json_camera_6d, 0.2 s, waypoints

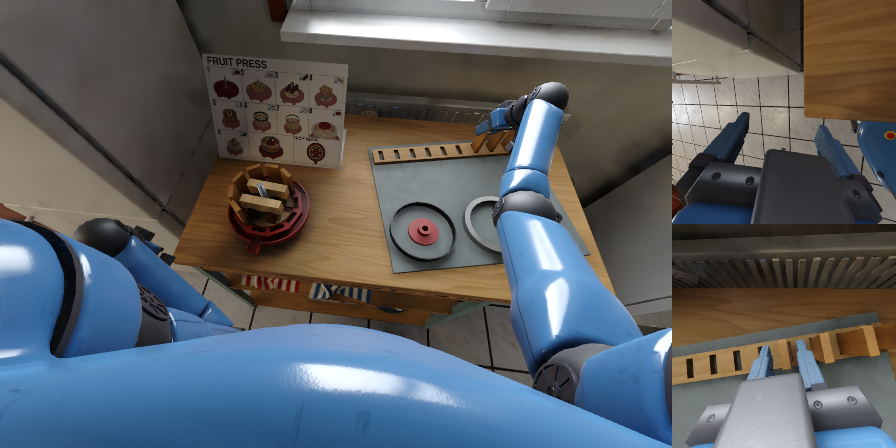R 475 -297 820, -5 -6 100, 100 -8 4, 36. L -476 71 664, -30 20 93, 87 46 18, 94. Base. Camera 686, 0 -48 -88
{"right": {"position": [0.475, -0.297, 0.820], "rotation": [-0.081, -0.995, -0.064, 0.996, -0.084, 0.042], "gripper": 0.036}, "left": {"position": [-0.476, 0.071, 0.664], "rotation": [0.397, -0.864, 0.311, 0.867, 0.464, 0.181], "gripper": 0.094}, "base": [0.000, 0.000, 0.000]}

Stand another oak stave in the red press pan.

{"right": {"position": [0.476, -0.297, 0.820], "rotation": [-0.081, -0.995, -0.063, 0.996, -0.084, 0.042], "gripper": 0.001}, "left": {"position": [-0.476, 0.071, 0.663], "rotation": [0.397, -0.863, 0.311, 0.867, 0.464, 0.181], "gripper": 0.094}, "base": [0.000, 0.001, 0.000]}
